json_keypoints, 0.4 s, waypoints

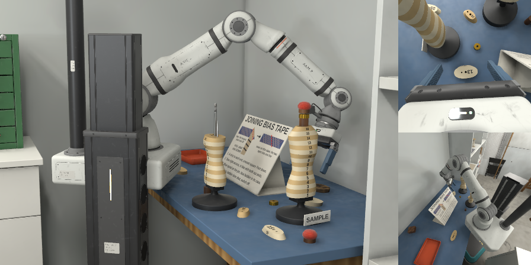R -14 -550 118, -39 36 -85, 67 74 1, 109. Base. Camera -1707 -550 495, 97 19 -17, 19 -98 1
{"arm": {"points": [33.1, -593.1, 219.7, -57.1, -598.3, 117.6, 29.5, -502.0, 118.3]}, "base": [0.0, 0.0, 0.000]}

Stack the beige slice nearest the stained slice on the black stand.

{"arm": {"points": [42.9, -602.0, 138.8, -47.1, -609.1, 36.7, 38.0, -511.6, 36.9]}, "base": [0.2, 0.0, 0.000]}
